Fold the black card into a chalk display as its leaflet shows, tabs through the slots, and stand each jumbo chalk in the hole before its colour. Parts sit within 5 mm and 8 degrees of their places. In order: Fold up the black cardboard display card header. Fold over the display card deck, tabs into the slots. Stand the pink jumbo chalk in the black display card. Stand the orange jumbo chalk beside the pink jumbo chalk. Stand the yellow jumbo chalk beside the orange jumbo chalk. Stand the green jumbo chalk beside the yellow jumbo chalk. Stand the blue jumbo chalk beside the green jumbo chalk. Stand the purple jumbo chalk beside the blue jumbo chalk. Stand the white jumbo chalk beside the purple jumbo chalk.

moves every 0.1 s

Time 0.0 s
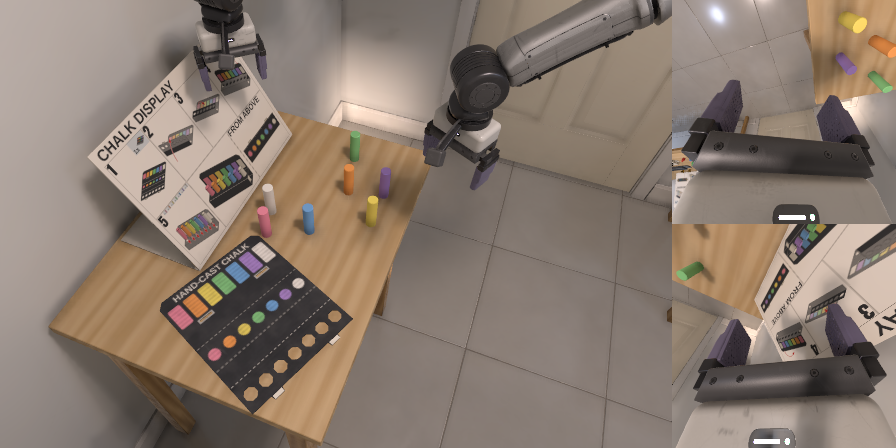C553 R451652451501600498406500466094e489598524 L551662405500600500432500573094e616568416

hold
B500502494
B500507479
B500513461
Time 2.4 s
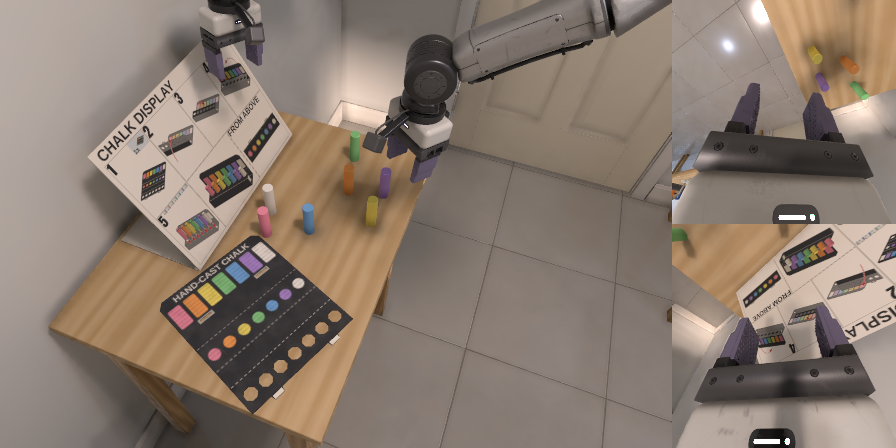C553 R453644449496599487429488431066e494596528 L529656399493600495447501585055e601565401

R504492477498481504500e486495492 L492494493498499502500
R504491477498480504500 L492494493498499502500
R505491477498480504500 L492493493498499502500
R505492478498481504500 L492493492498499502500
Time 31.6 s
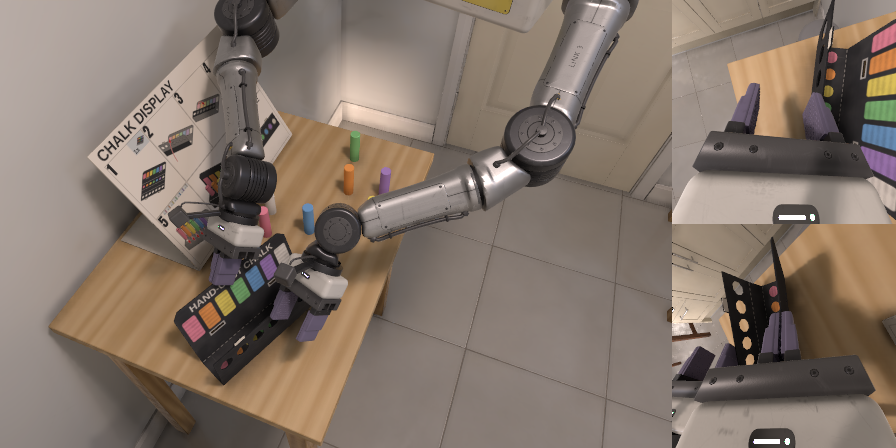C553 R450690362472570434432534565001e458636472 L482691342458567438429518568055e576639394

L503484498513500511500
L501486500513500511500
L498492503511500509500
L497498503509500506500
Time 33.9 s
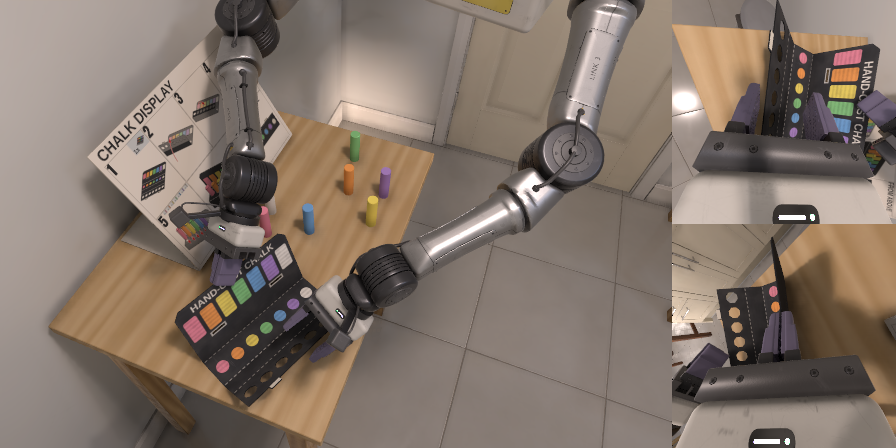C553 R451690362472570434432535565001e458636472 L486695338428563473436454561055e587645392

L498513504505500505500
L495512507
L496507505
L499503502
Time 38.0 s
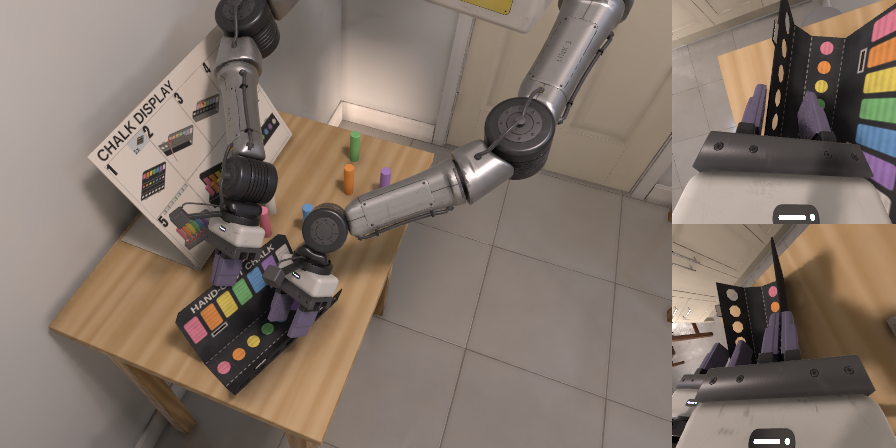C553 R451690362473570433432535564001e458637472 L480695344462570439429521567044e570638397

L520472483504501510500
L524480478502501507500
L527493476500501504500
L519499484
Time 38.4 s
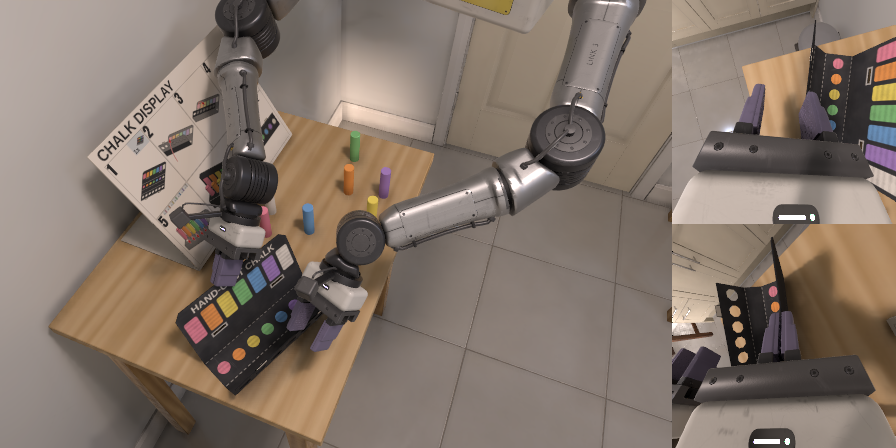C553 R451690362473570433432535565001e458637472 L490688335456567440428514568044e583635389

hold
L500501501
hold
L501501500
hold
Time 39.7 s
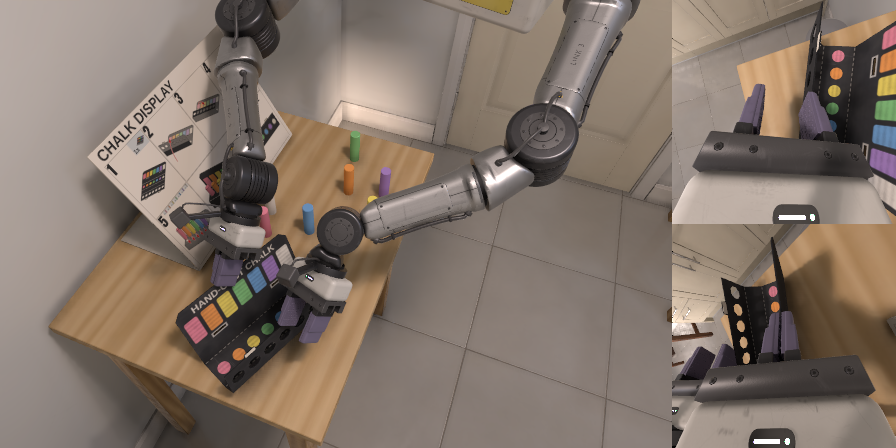C553 R451690362473570433432535565001e458637472 L483692341461565434430526567044e577638393

L491503510504500504500
R502504500503500502500 L494506507508500507500e499502501
R503503499504500504500 L495509506511500510500e503505501
R505502498505500505500 L497511504512500513500e506508500
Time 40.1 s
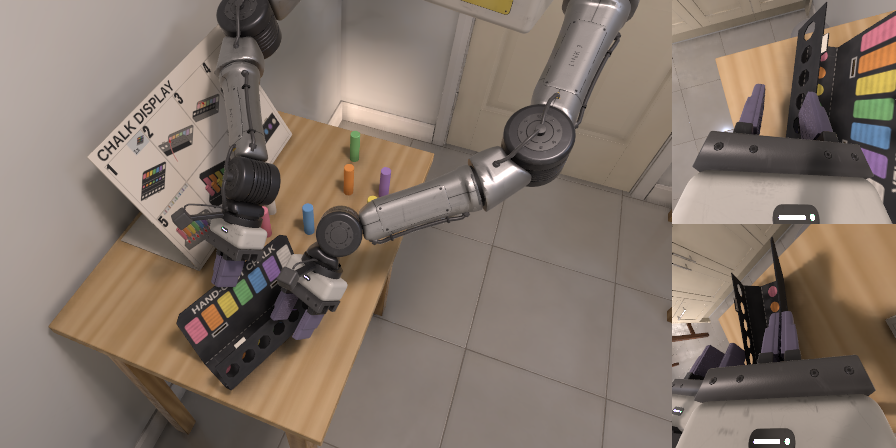C553 R452689361471570435431532565001e459636471 L480695344454567442428510569044e576639394

R505502498506500506500 L497513505513500514500
R506502497506500506500 L497513505513500514500
R506502497506500506500 L496514506514500513500
R505503497507500506500 L497514505514500513500
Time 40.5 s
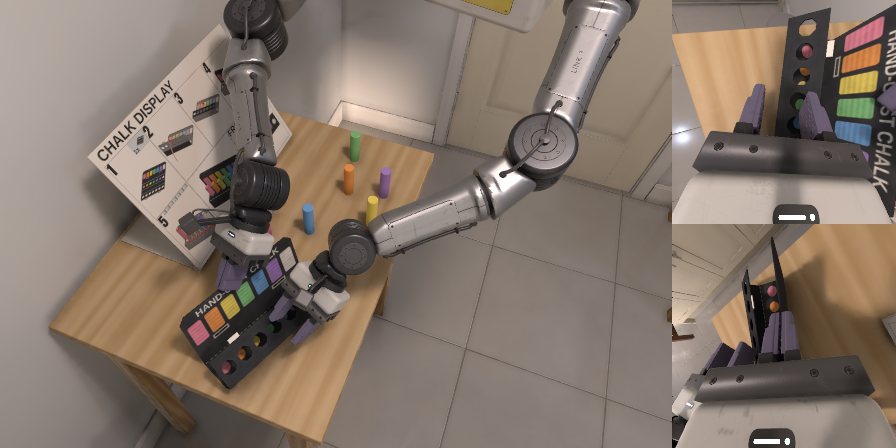C553 R454689359466572440429522567001e462634467 L478700346440566455429482568044e579643395

R505503497507500506500 L498514504514501514500
R505504497506500506500 L499513503513501514500
R505504498506500506500 L500512503513500513500
R505504498506500506500 L499511504513500513500
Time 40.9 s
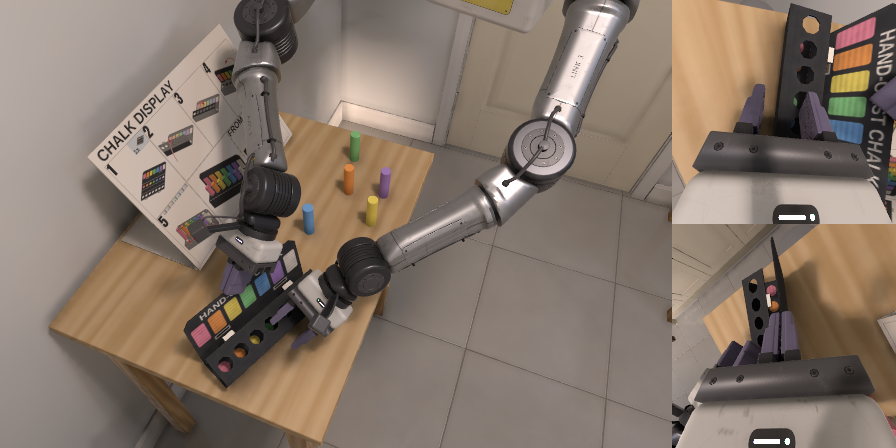C553 R455688358461574445428513568001e468633462 L478704346429561466434459563044e580647397

R504504498506500505500 L499508503513500513500
R504505499505500505500 L500506502509500510500
R503505500505500504500 L499504503505500505500
R502505501 L495501507
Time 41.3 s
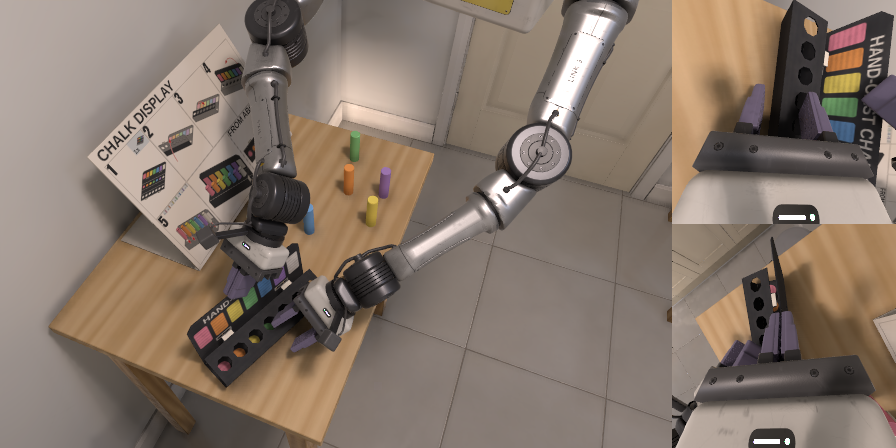C553 R457688356456574449428504569001e473632459 L477706347420554474442441556044e579651399

L492499511499501498500
L492497510496501496500
L495499507494500494500
L497500505494500493500
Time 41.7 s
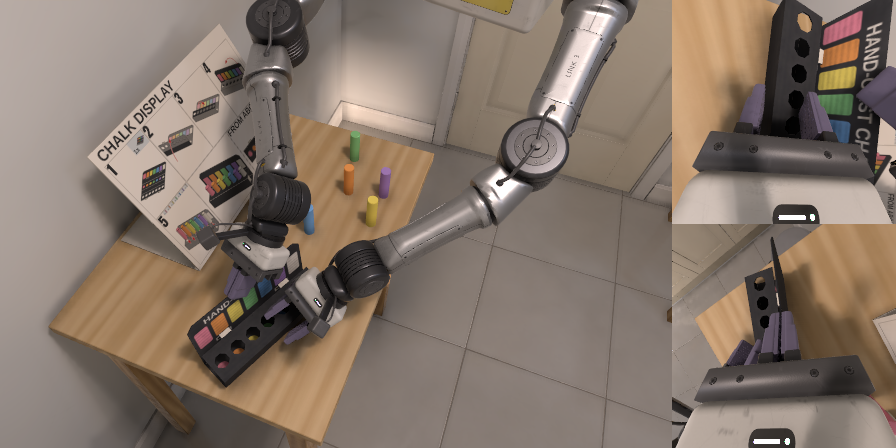C553 R457688356456574449428504569001e473632458 L474705350423557471439448559044e578648398

L497500505495500494500
hold
L500501502499500499500
hold
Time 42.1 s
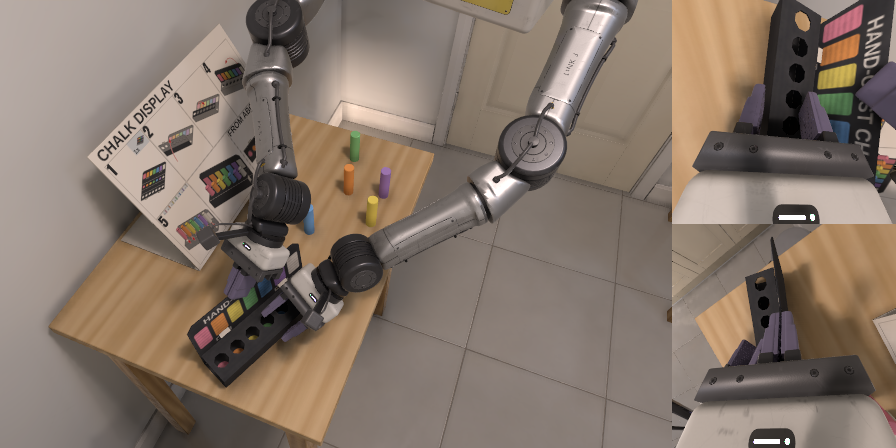C553 R457688356456574449428504569001e473632458 L474704350426559469437453561044e577647398

hold
hold
L499502503497500496500
L498502504494500493500
L497502505494500494500
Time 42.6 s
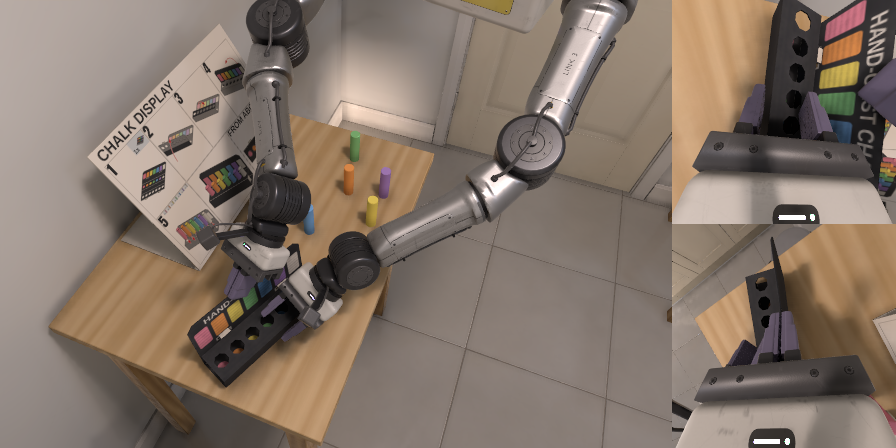C553 R457688356456574449428504569001e473632458 L473704351428561466435458563044e576646398

L498503504
L499504504
hold
L497504506
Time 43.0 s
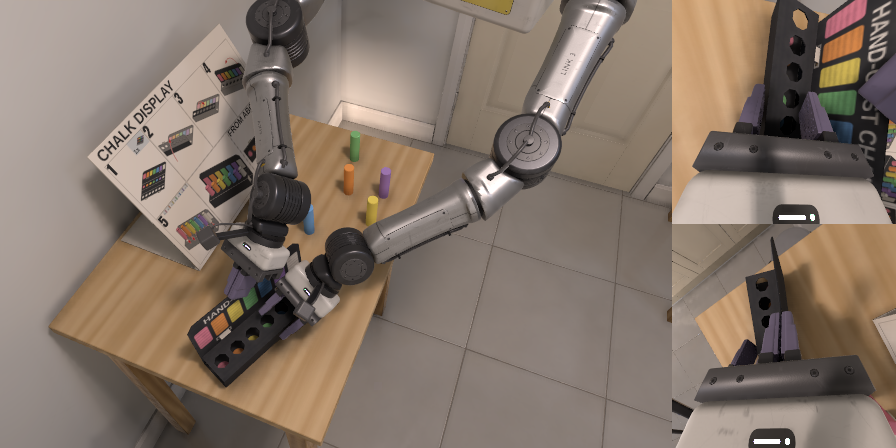C553 R457688356456574449428504569001e473632458 L473705351430562464433462564044e575647399

L495504507
L495504508
hold
hold
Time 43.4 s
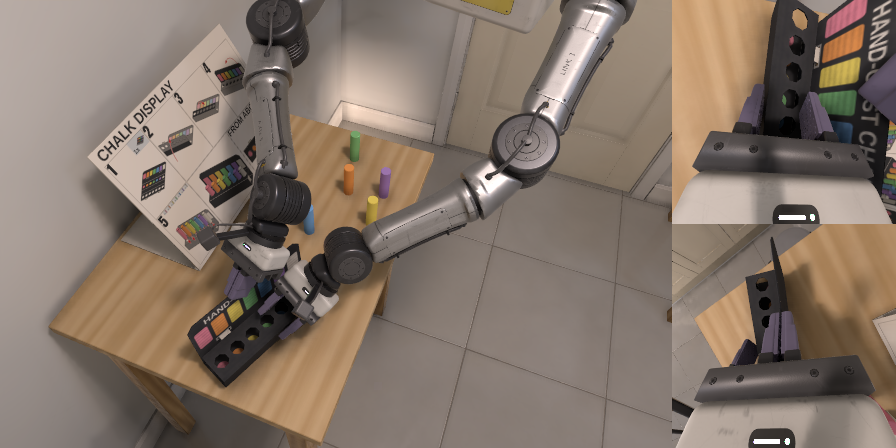C553 R457688356456574450427504569001e473632458 L472705352431562464433462564045e574647399

hold
L497504506500501500500
L497504506499501499500
L497504506499500498500
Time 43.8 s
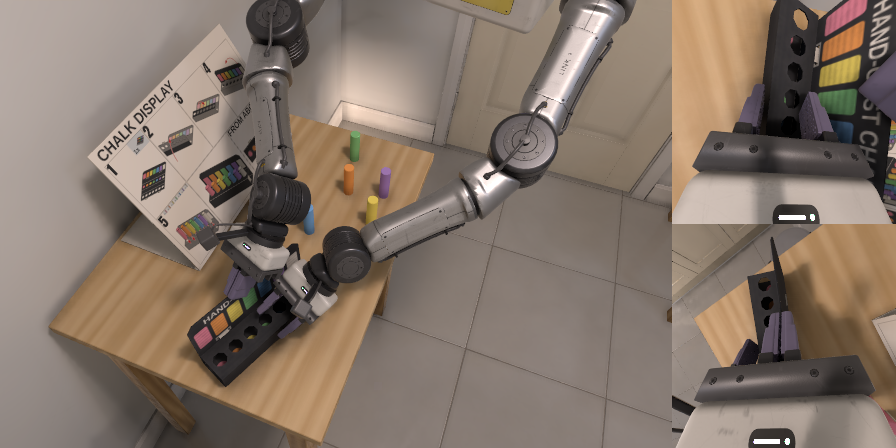C553 R457688356456574450427504569001e473632458 L472705352431562463433463564045e574647400

L498504505499500498500
L497504506
L496504507
L496504507500501500497
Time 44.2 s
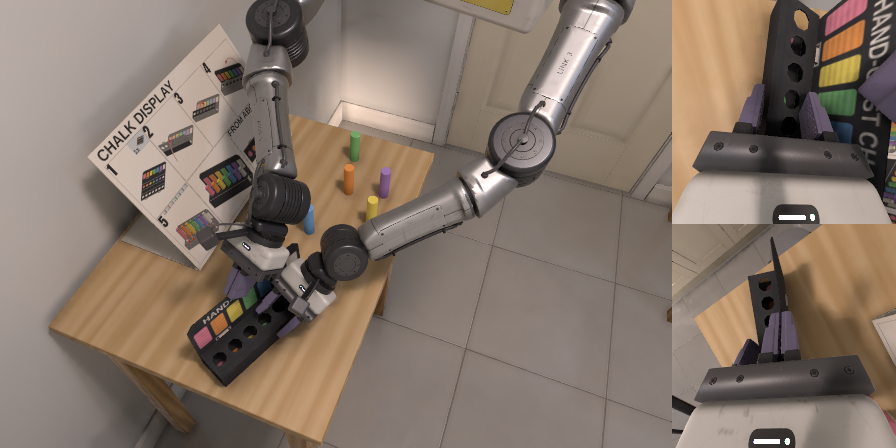C553 R457688356456574450427504569001e473632458 L471705352432563462432465564045e573647400

L496504507500501500509
hold
L497504507
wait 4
R501504502 L501501503
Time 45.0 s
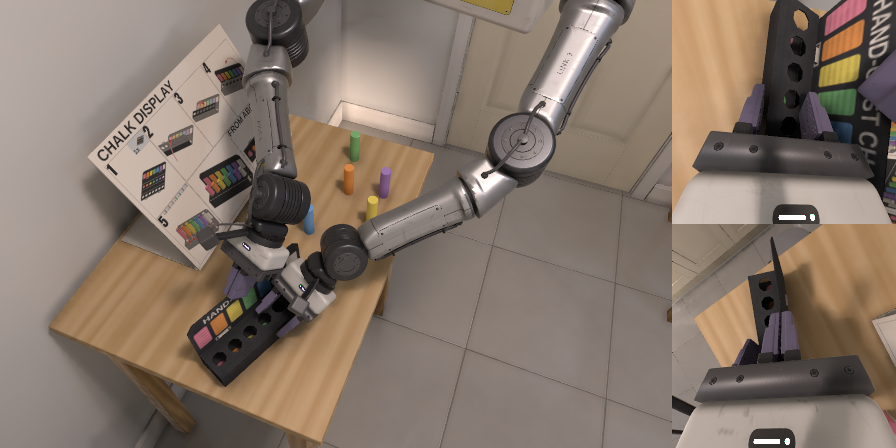C553 R457688356456574450427503569001e473632458 L471705352432563462432465565045e573647400

R501503502 L507498497
L518496486
R501502502501500501500 L528493475
R502501501501498501500 L526493476
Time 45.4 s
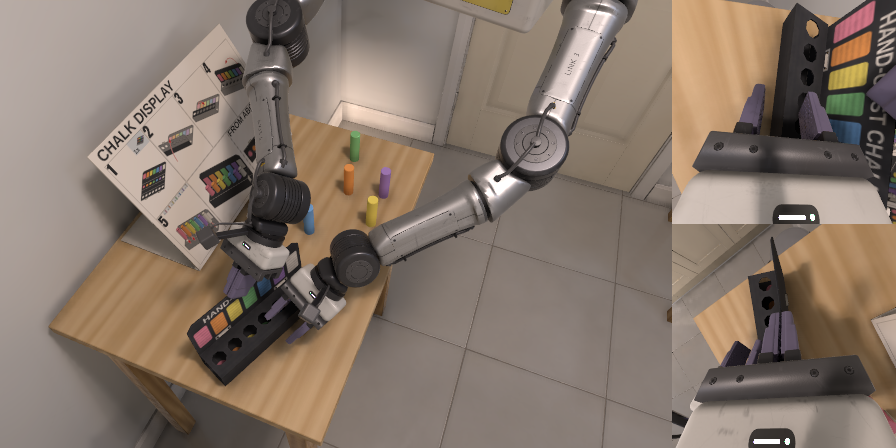C553 R457688356456574450427503569001e473632458 L477704347432563463432465565044e579646396

L513496488
R501501502 L502499499
hold
hold
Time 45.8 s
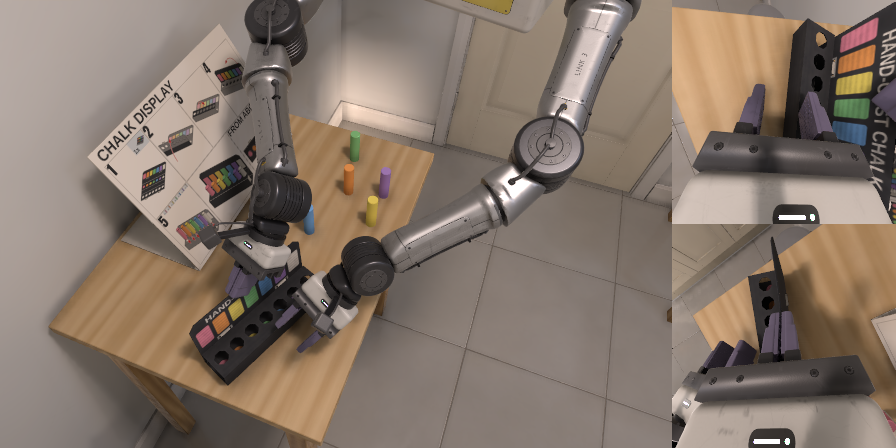C553 R458688357456574449426503567001e473632459 L480702344432563463433465565044e581645395

hold
R500500500500500500500
hold
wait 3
R504497499500497500500 L509494491
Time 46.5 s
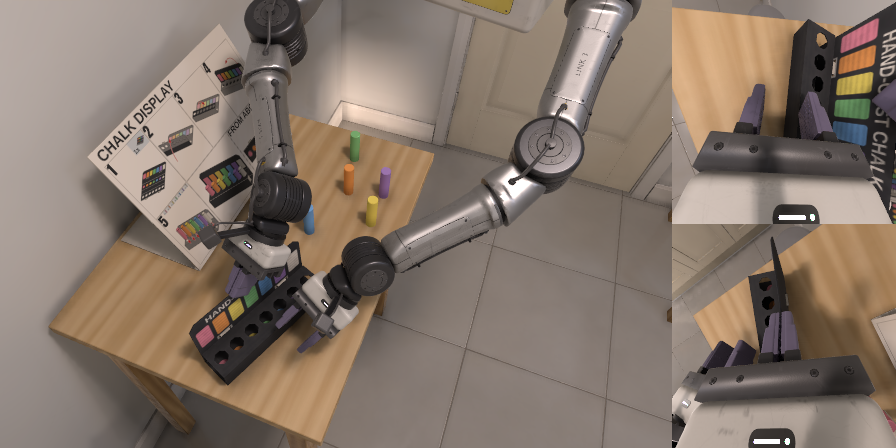C553 R458688356457574449426503568001e473632459 L481702344432563463432465565044e581645395

R507494498501493501500 L518487484500500499490
R512494497501488501500 L524483489498502499500
R517497497500483500500 L521484503496506499500
R518500500500481500500 L521486512496508500500
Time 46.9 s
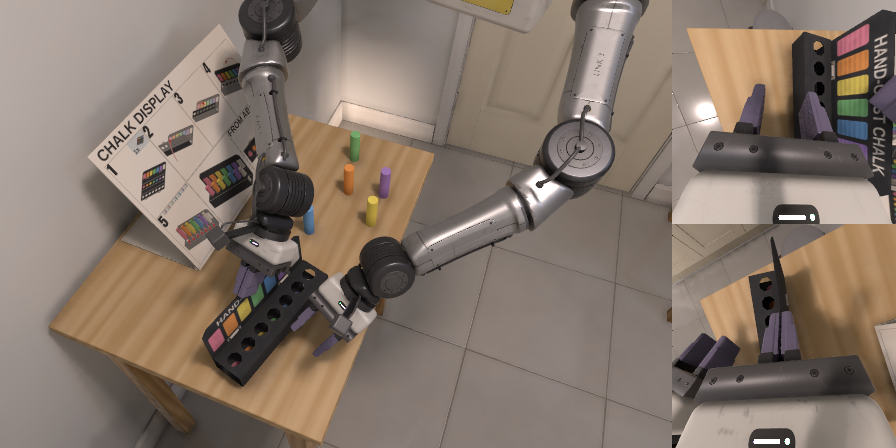C553 R463686355465574443416502555001e469631460 L489696341431563463434468568041e592642389

R519501500500481500500 L519486515496508500500
R519501498500481500500 L520485513496508500500
R520500498500481499500 L520485512496508500500
R519500499500481499500 L520486512496508500500e529489492
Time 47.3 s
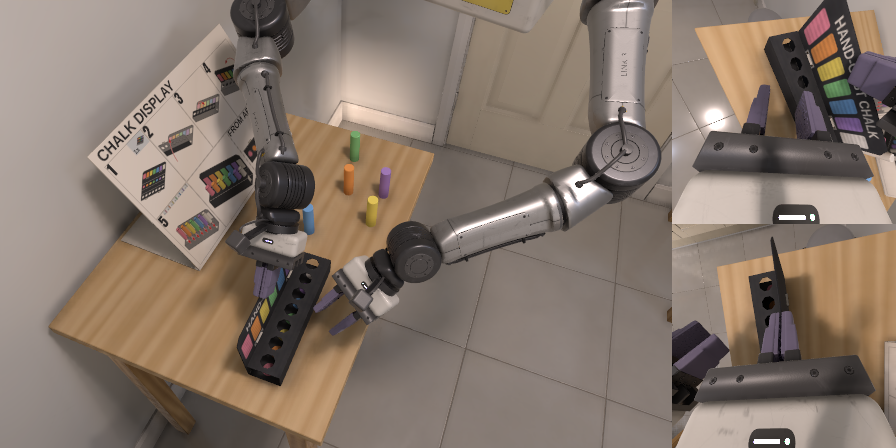C553 R471686355481575436405502530001e466631463 L497690346427561468443472577034e605639385

R519500500500481500500 L519486513496508500500e527487493
R519500500500480500500 L519485512496508500500e526487494
R518500500500481500500 L519485512496508500500e525488495
R515502500500484500500 L518486515496508500500e524490496
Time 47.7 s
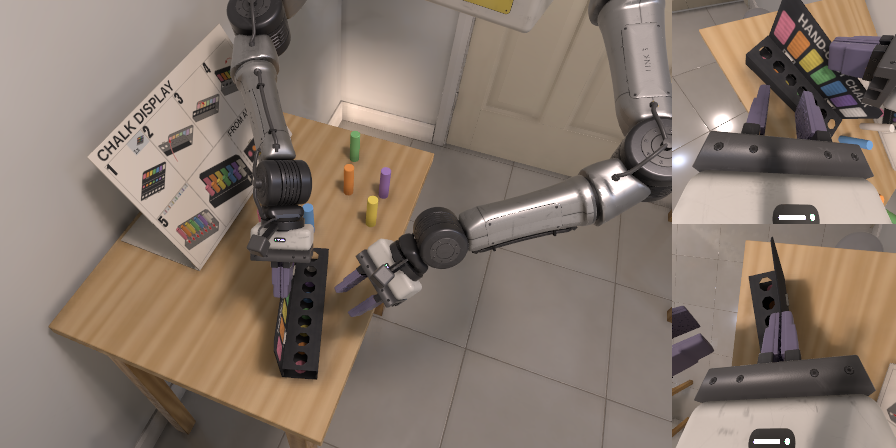C553 R478686355500575433400502503001e464631464 L505684352424559472452477584034e617634383

R512503500500488500500 L515486518495508500500e521490497
R506504500 L512489522495508500500e518493499
R502505500500498500525 L507491524496508500500e514496500
L502495526497508499500
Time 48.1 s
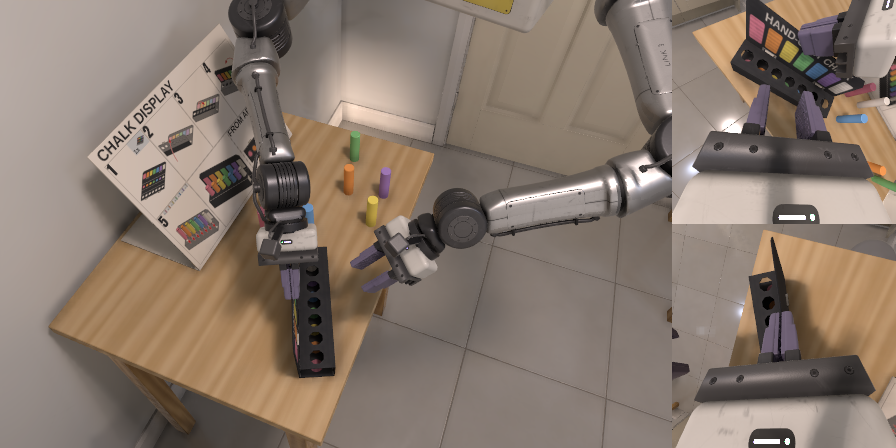C553 R481687355507574434400502492001e465632464 L510679360421557477461483591034e625632383

L497498528497507499500
L493500528497506500500
L492501528497505500500
R500498500 L491501527497504500500
